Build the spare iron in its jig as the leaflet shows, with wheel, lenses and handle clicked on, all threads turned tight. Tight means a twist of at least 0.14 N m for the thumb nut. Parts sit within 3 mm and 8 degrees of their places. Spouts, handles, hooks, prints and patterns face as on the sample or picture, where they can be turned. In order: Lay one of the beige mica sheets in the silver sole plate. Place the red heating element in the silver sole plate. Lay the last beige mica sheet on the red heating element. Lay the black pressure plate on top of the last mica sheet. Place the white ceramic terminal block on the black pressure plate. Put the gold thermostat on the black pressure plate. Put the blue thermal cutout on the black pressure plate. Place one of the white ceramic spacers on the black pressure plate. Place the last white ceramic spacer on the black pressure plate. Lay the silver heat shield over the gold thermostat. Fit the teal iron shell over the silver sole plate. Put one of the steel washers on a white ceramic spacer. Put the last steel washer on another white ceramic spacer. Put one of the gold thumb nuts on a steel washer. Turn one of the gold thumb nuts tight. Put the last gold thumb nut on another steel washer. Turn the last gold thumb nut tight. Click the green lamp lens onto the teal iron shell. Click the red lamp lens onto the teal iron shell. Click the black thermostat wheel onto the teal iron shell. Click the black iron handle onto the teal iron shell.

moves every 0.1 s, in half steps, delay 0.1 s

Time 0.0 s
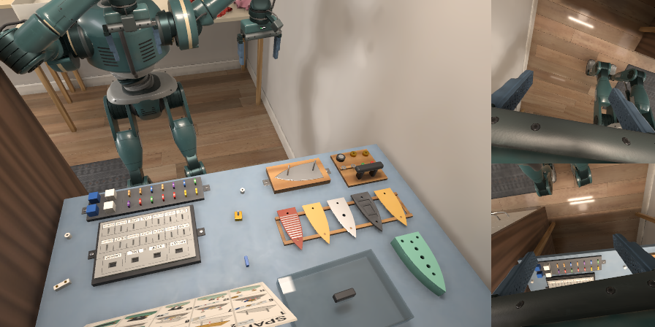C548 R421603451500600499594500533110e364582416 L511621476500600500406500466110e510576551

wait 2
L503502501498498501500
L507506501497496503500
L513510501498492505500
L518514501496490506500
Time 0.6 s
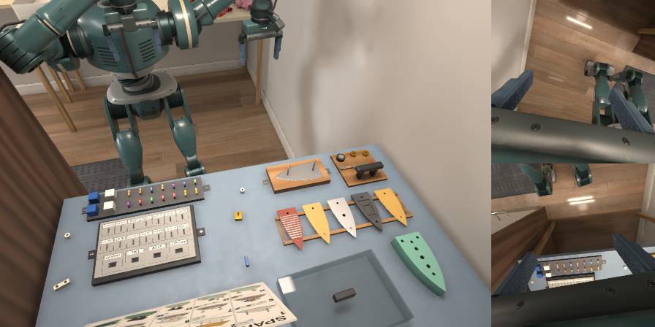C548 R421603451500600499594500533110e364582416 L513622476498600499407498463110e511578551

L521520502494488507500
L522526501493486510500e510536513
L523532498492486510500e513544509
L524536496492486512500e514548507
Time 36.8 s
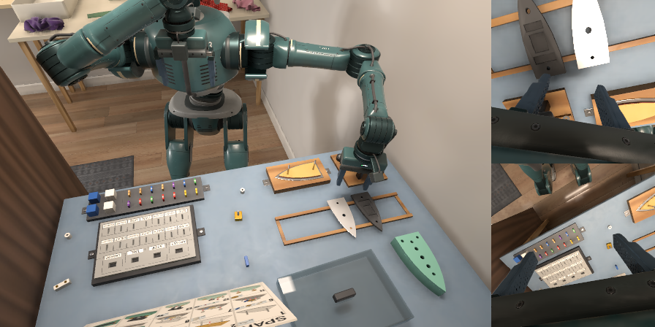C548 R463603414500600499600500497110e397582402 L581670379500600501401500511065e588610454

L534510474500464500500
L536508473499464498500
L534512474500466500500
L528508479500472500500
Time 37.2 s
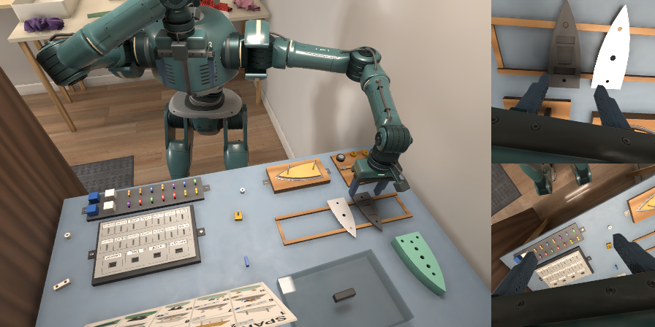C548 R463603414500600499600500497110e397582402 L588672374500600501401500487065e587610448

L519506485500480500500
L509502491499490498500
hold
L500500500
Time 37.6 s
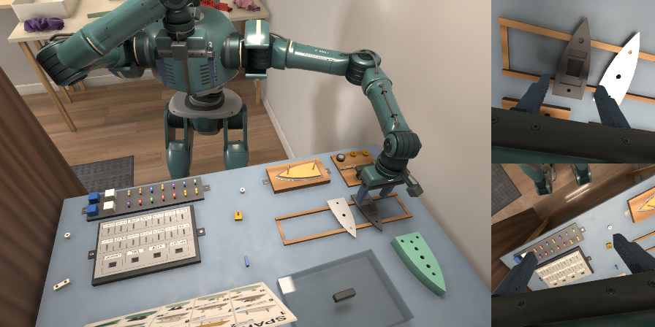C548 R463603414500600499600500497110e397582402 L591673372500600501403501478065e586610446

hold
L501502502
L501514502
L501528502498500501500
L501536502
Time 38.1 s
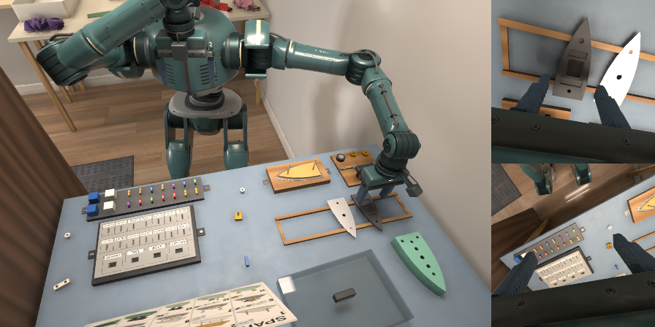C548 R463603414500600499600500497110e397582402 L591676372500600500402500478065e586611446

L501538502
L500530500
L500520500
L500510500
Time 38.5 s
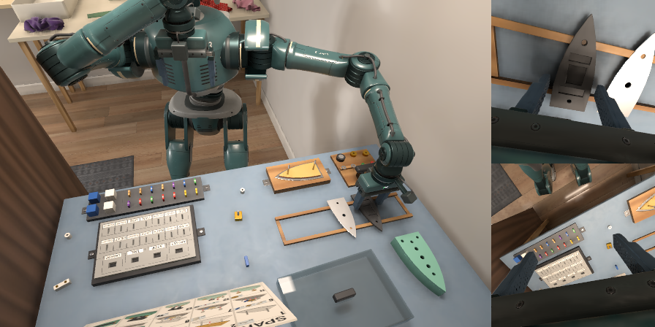C548 R463603414500600499600500497110e397582402 L591683372500600500402500478065e586612446

hold
hold
L500500500500500500460
L500500500500500500460
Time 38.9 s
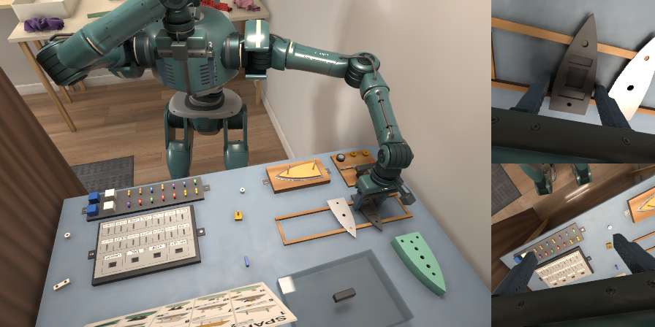C548 R463603414500600499600500497110e397582402 L591683372500600500402500478064e586612446

L500500500500500500460
L500500500500500500460
L500500500500498500490
L500500500500498500490
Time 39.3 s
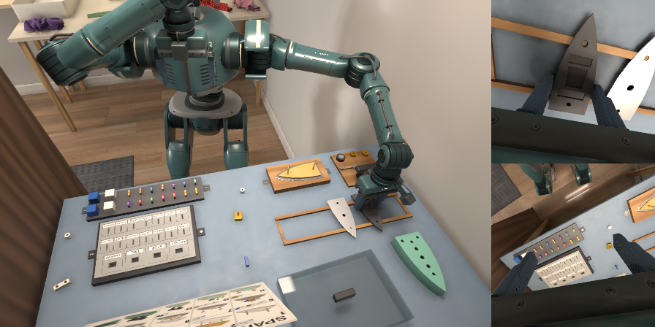C548 R463603414500600499600500497110e397582402 L591683372500600500403500477056e586612446

L500500500500500500490
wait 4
L498484501500506500500
L498466501500514500500
L495452504499524498500
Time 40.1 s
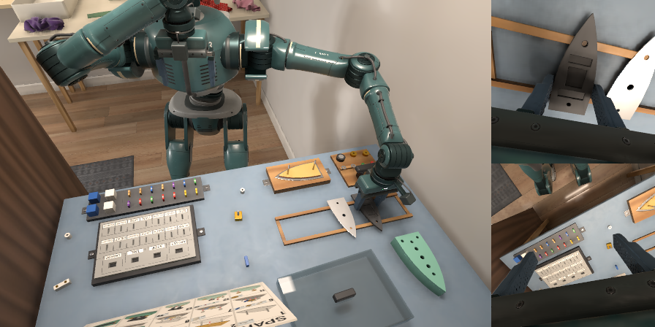C548 R463603414500600499600500497110e397582402 L591681373500600500402500481056e586612446

L491446509499532498500
L482450513500536500500
L475456518500538500500
L470464522500538500500
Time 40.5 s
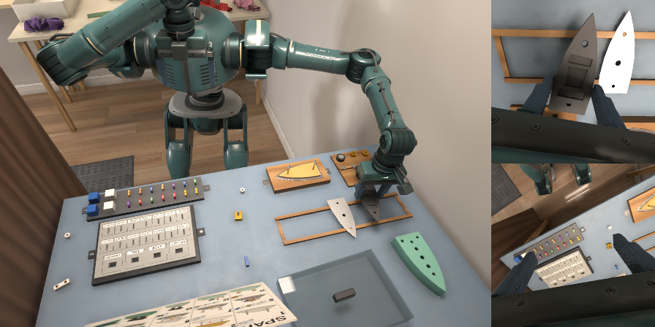C548 R463603414500600499600500497110e397582402 L587669375501600500400501509056e587610450

L465468525500536500500
L460476529500536500500
L459484531500538500500
L459488531500538500500
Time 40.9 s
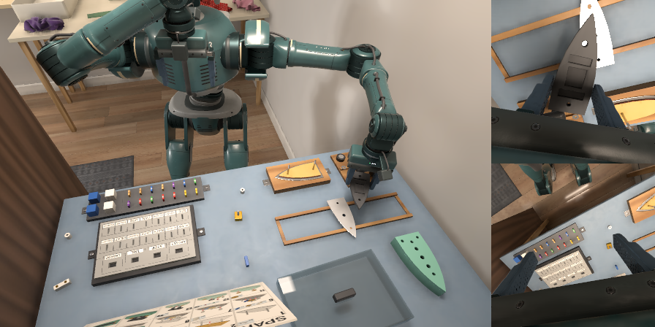C548 R463603414500600499600500497110e397582402 L580664381501600500406501534056e588609456

L459490531501538502500
L458494532501536502500
L458498532500536500500
L457498530500538500500
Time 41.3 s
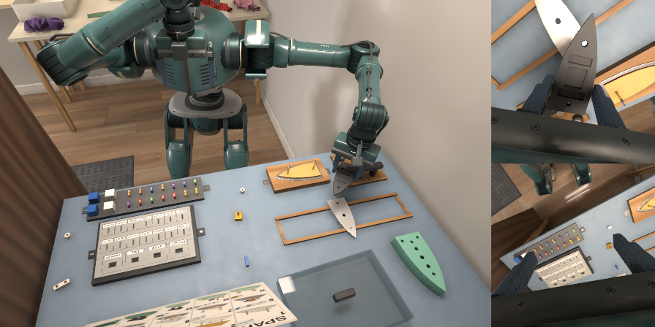C548 R463603414500600499600500497110e397582402 L571663388500600500420500559056e589610461

L458498532500538500500
L458500532500536500500
L459500531500536500500
L458498532500538500500
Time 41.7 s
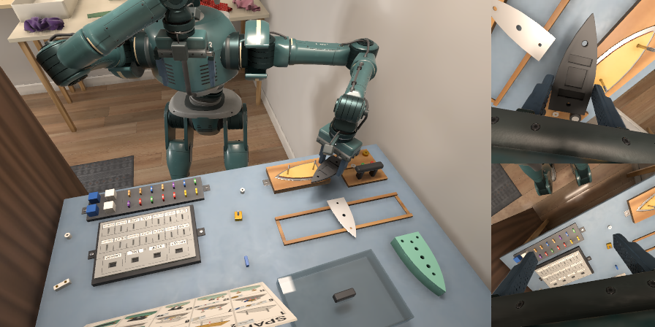C548 R463603414500600499600500497110e397582402 L561663395501600500440501580056e590610465

L458498532501538502500
L459502530501536502500
L460506529500534500500
L470510522500528500500
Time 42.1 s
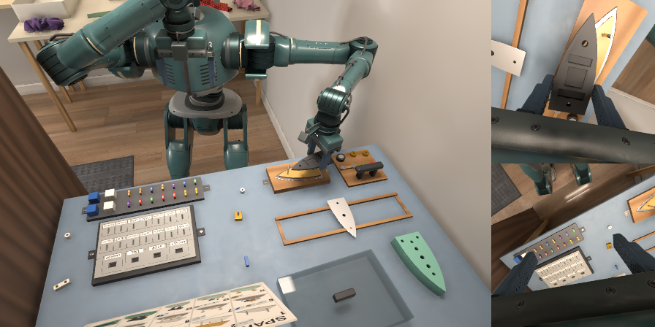C548 R463603414500600499600500497110e397582402 L552663401500600500465500594056e590610467

L482510513500520500500
L492506506500510500500
L496502502
hold
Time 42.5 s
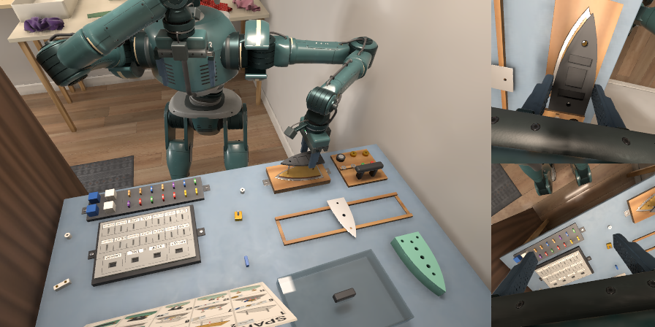C548 R463603414500600499600500497110e397582402 L548665404500600500477500597056e590610467

hold
L500508500
L499516498500502500500
L499516498
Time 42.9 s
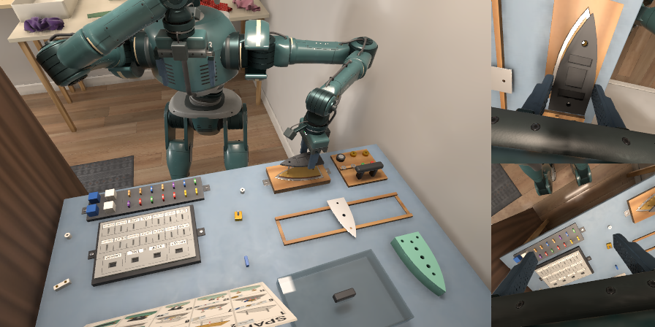C548 R463603414500600499600500497110e397582402 L548667404500600500478500598056e590610466

L500512500
L500506500
hold
hold
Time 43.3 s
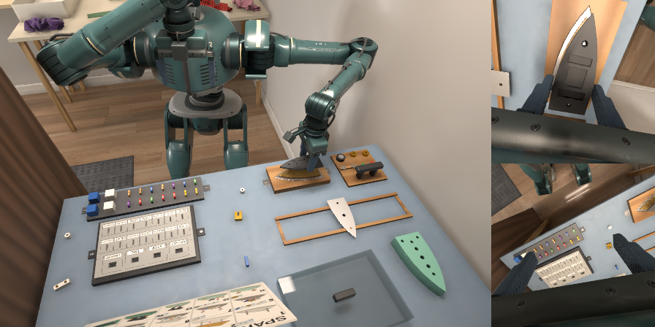C548 R463603414500600499600500497110e397582402 L548669404500600500478500598056e590610466

L500514500
L500530500
L500536500
L500532500
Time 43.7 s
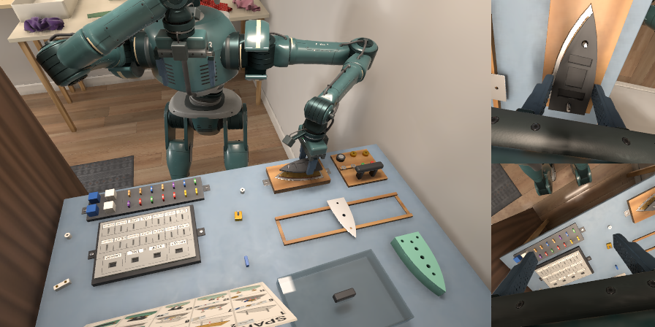C548 R463603414500600499600500497110e397582402 L548675404500600500478500598056e590610466

L500524500
L500516500500498500510
hold
hold
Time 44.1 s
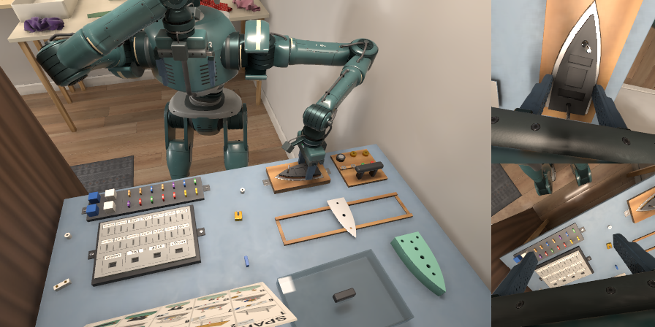C548 R463603414500600499600500497110e397582402 L548679404500600500478500597066e590611465

hold
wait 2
L501478502
L501452502
L500428500
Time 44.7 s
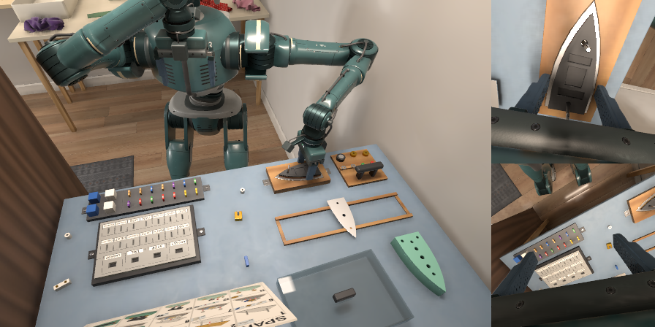C548 R463603414500600499600500497110e397582402 L548675404500600500477500597066e590610466

L497408499
L493400494
L485402487
L475406478
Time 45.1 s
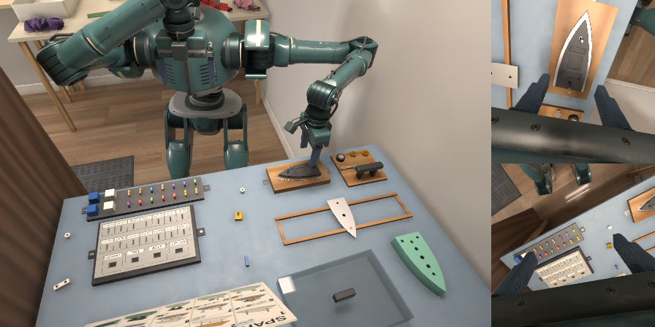C548 R463603414500600499600500497110e397582402 L546652402500600499477501597066e590609463

L464412468
L452422458e479476415
L444434448500502500500e472470409
L434450442e461470404
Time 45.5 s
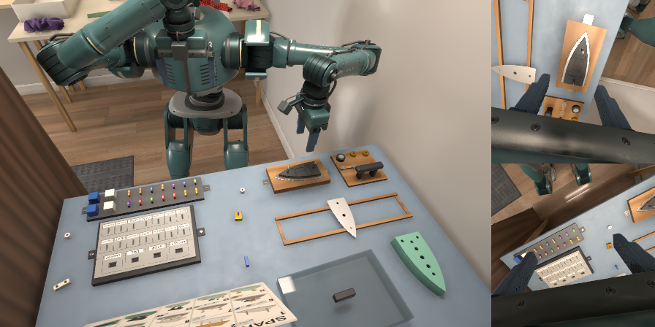C548 R463603414500600499600500497110e397582402 L538636395500600499477501597066e585604445

L428464438e453472405
L427476434
L424484433501500502500e442470419
L423492432e439466429
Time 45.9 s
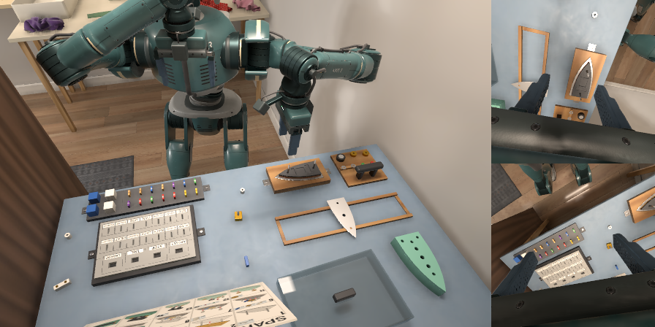C548 R463603414500600499600500497110e397582402 L520629379500600500478500598066e574598425

L423496432e435472433
L423500432e429482435
L423500432
L423500432
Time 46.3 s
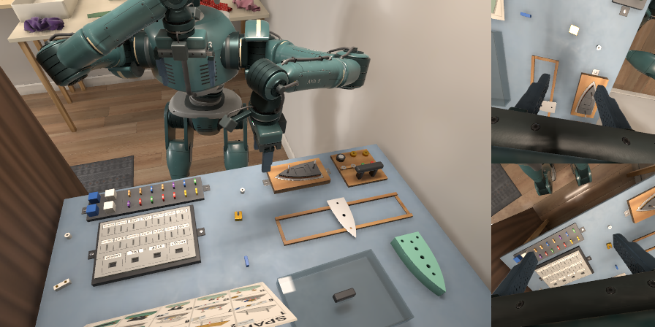C548 R463603414500600499600500497110e397582402 L503628364500600500478500598066e558593411

L423502432
L425504431
L429506435
L445512450
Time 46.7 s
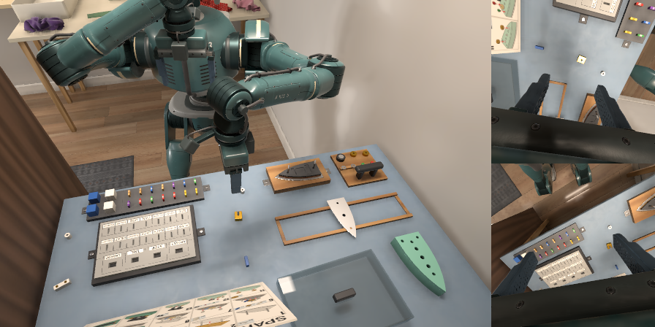C548 R463603414500600499600500497110e397582402 L486628349500600500478500598066e538592400

L465516465
L485512482
hold
hold
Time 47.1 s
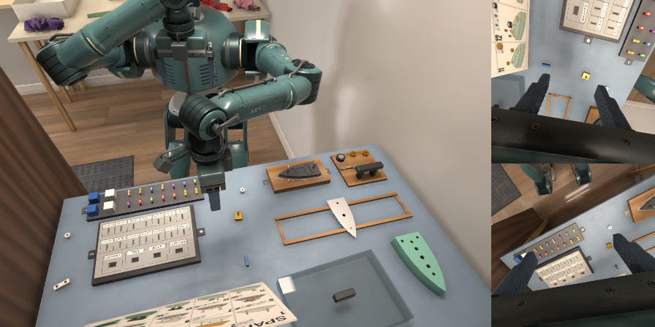C548 R463603414500600499600500497110e397582402 L482630344500600500478500598066e532593398

L500500500
B500500501
B502502508
B506507520
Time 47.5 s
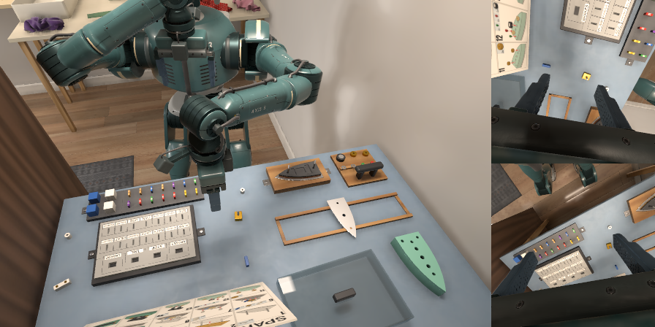C548 R465603414500600499600500499110e398582401 L484630344501600499476501597066e533593398

B510513535
B513518548
B516521558
B518524565
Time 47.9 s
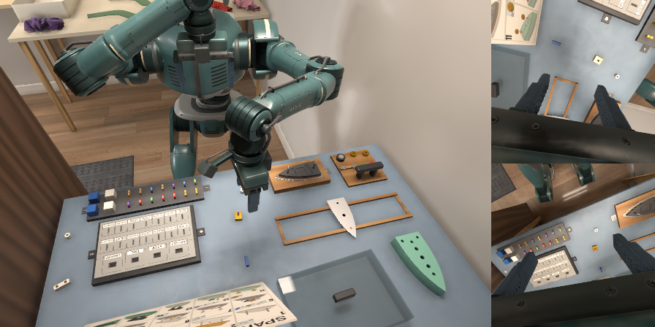C548 R484603410500600499599500514110e417582389 L515630344500600500461501592066e551593404

B518526569
B518526571
B518525569
B517523563
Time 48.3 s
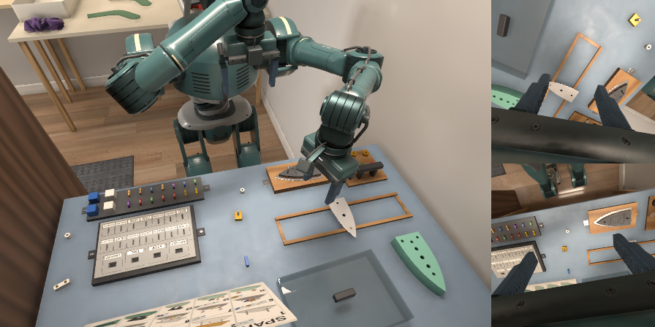C548 R508603410500600499594500533110e451582375 L551630351500600500445500583066e578593419

B515520555
B512516545
B508511532
B504506517
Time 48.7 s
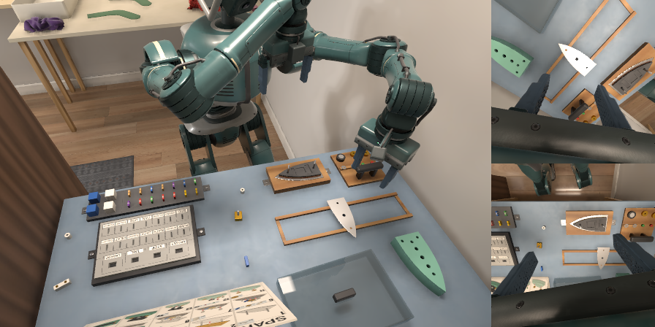C548 R526603412500600499589500546110e474582370 L576631360500600500433500574066e594593431

hold
hold
hold
hold
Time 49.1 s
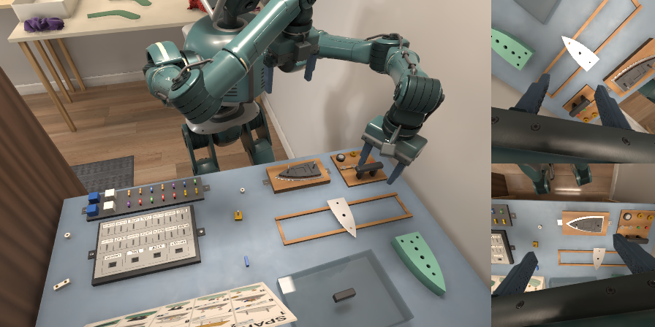C548 R527603413500600499588500547110e475582369 L577630361500600500433501574066e594593432

hold
R500506480500508500460e481494493
R499514459500518500460e462484489
R498522437498526501460e443476486
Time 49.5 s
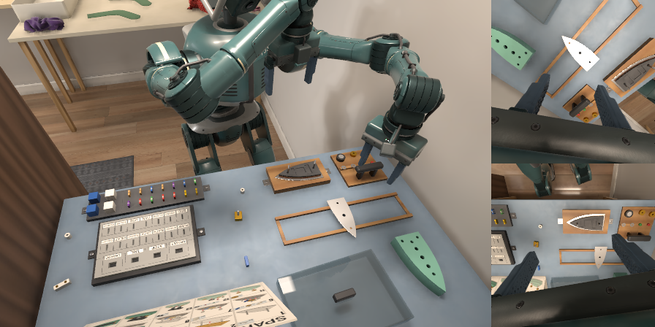C548 R527604408500600499591500541098e471581368 L577630361500600500433501574066e594593432

R498528422497532499460e433468488
R495530415497536499463e431466494
R494530413497538499500e440468498
R496530414497536499500e458488495
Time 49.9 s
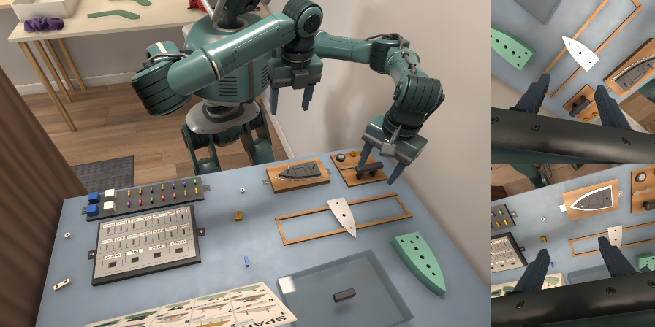C548 R526611390500600497599500515062e457574366 L577630361500600500433501574066e594593432

R495530415497536499500e471508489
R495530415496538500500
R492530414496536502500
R486532416498536501500
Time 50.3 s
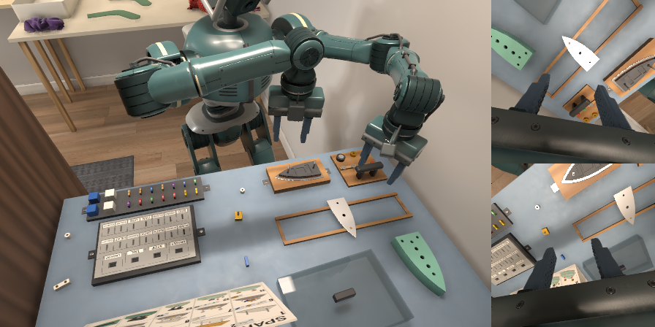C548 R525618368499600496599501483052e452577364 L577630361500600500433501574066e595593432

R479534419496536502500
R466534425496536500500
R453536434496536500500
R439534446496536502500
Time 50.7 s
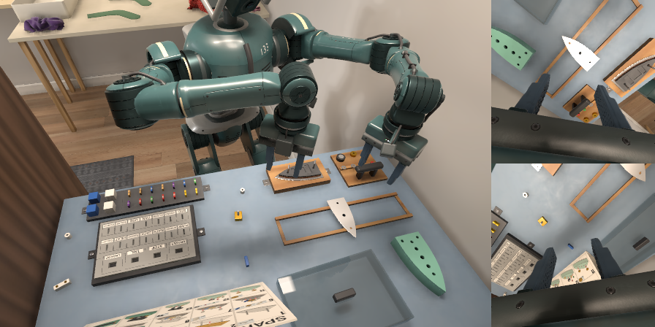C548 R518625354497600494591500459052e444581361 L577630361500600500433501574066e595593432

R430534457499536503500
R422532469498536501500e432510500
R419530475496536502500
R416528479497538503500
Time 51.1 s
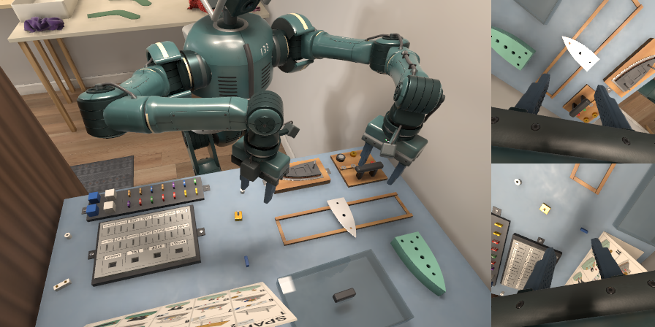C548 R499633345494600493574500433052e429585360 L577630361500600500433501574066e594593432

R417530480499538503500
R417530480499536503500
R417530480499536503500
R417530480499536503500
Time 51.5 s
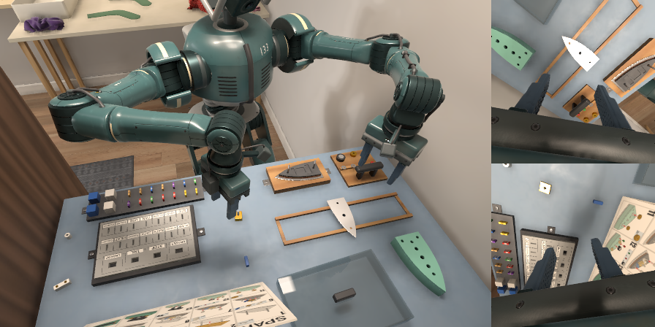C548 R480640341491599494552500414052e414590363 L577630361500600500433500574066e594593432

R417530480499536503500
R416530479500536504500e443516524
R417528480500536504500
R417528480499536503500
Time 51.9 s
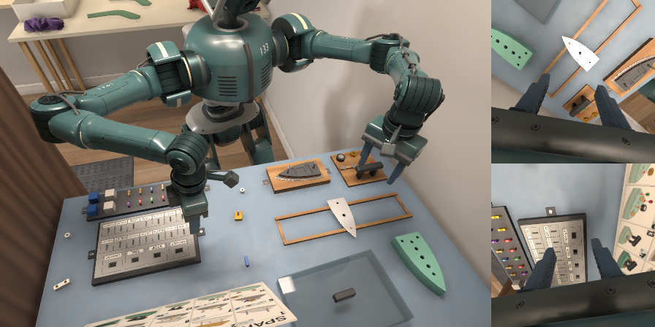C548 R464645336488599497529500404052e401594368 L577630361500600500433501574066e595593432

R417530480499536503500
R417530480500536504500
R417530480500536504500
R418530480499536503500
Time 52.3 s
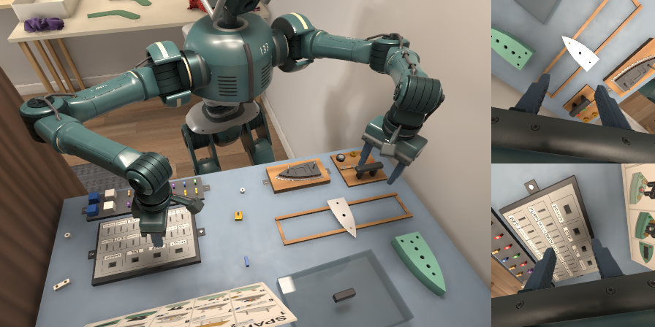C548 R443653331485599501498500400052e390600374 L577630361500600500433500574066e595593432

R418530480499536503500
R417530480500538504500
R417530480502536504500
R417530480502536504500
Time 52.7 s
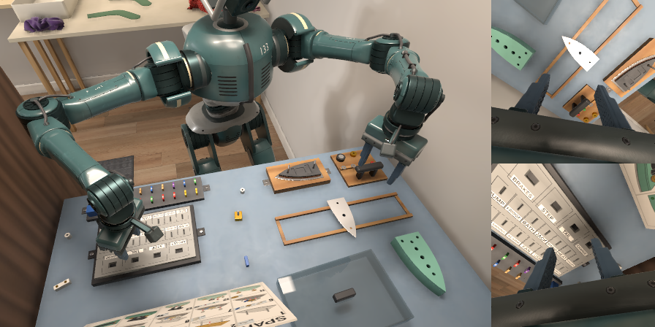C548 R424660327484599506470501405052e384604380 L577630361500600500433500574066e595593432

R419528481499536503500
R419528481499536503500
R417530480502536504500
R418530480502536504500
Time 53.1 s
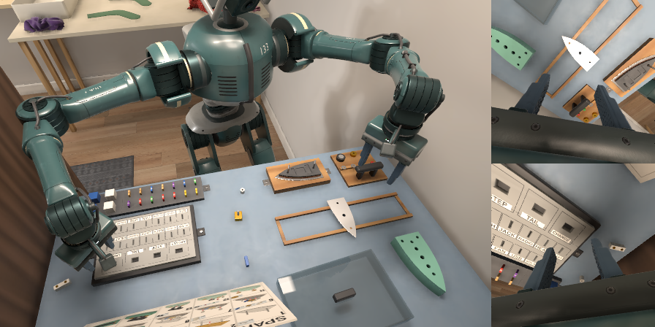C548 R408666323485598510447501415052e380607383 L577630361500600500433501574066e595593432

R418530480500536504500
R419528481502536504500
R422526483501534502500
R438522484499528503500
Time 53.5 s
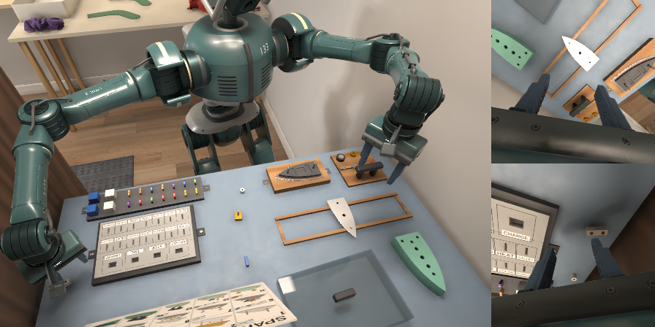C548 R388673318487598516424501435052e381608383 L577630361500600500433501574066e595593432

R458516488499520503500
R478508495
R493502499500502500500
hold
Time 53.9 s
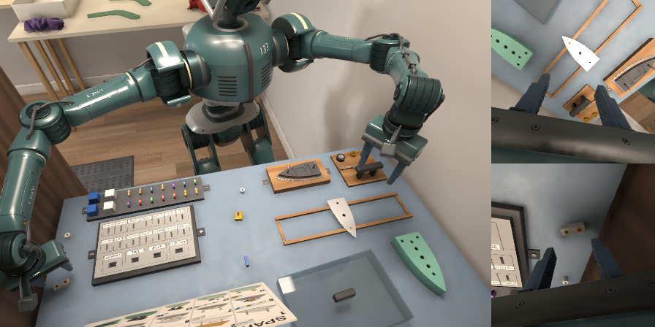C548 R384674317488598517420500440052e382609382 L577630361500600500433501574066e595593432

hold
R505504491498504501500
R508510483498510501500
R507526486500508500500e518496481 Le500502500
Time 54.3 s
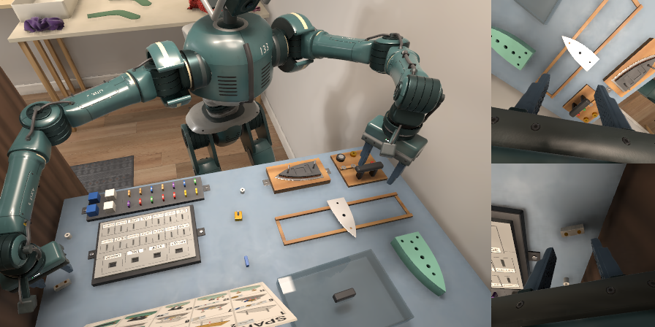C548 R386676314488598517417500444052e384609380 L577630361500600500433501574066e595593432

R501538493500504500500
R498532496
R498522501
hold
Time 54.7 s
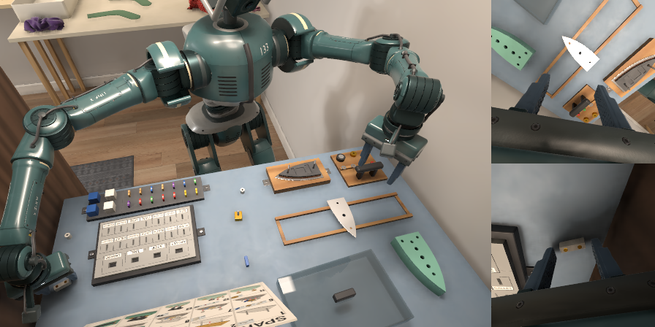C548 R385682314489598517417500445052e386609378 L577630361500600500433501574066e595593432

R502502499
hold
R500500500499500498493
hold
R500500500500500500493
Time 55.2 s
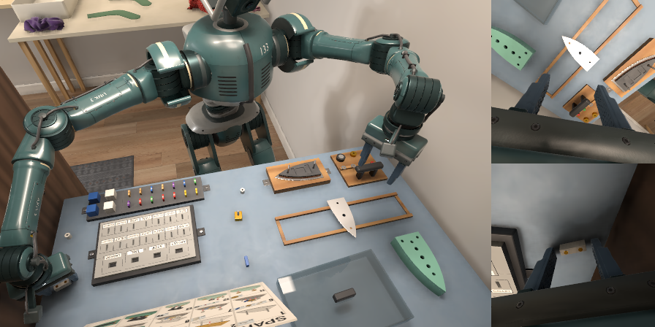C548 R385682314489598516417500445045e385610378 L577630361500600500433500574066e595593432

R502500499500500500493
R500500500500500500493
R500500500500500500493
hold
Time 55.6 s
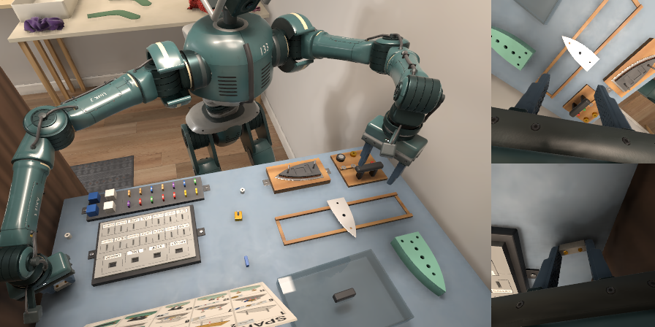C548 R386682314489598516417500445036e386610378 L577630361500600500433501574066e595593432

hold
R500500500500500500493
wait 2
R506478504500496500500
R518458511500494500500
R549458526500488500500
